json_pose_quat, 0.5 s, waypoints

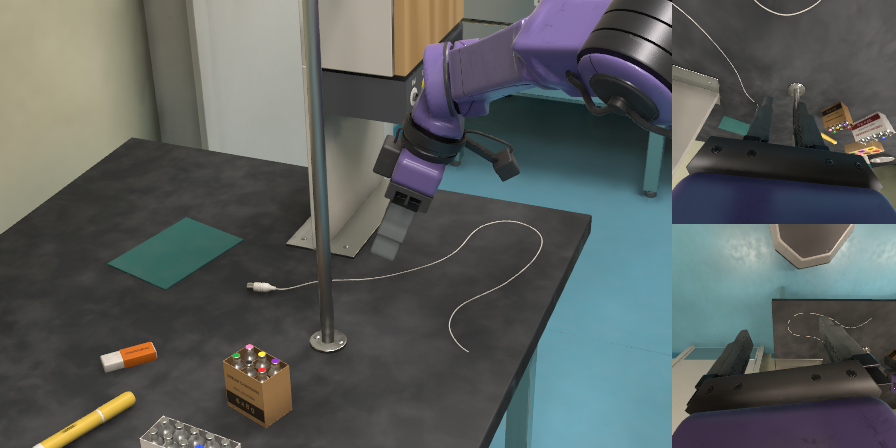R 281 -220 262, 1 1 -100, 0 100 1, 94. L 523 55 128, 35 2 -93, -2 100 1, 32. Camera 315 1104 764, 22 -84 -50, -97 -23 -4
{"right": {"position": [0.281, -0.220, 0.262], "rotation": [0.003, 0.000, 1.000, 0.004], "gripper": 0.094}, "left": {"position": [0.523, 0.055, 0.128], "rotation": [0.181, -0.008, 0.984, 0.008], "gripper": 0.032}}

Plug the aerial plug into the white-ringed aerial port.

{"right": {"position": [0.273, -0.234, 0.261], "rotation": [0.000, -0.001, 1.000, 0.000]}, "left": {"position": [0.630, 0.004, 0.063], "rotation": [0.351, -0.012, 0.936, 0.006]}}
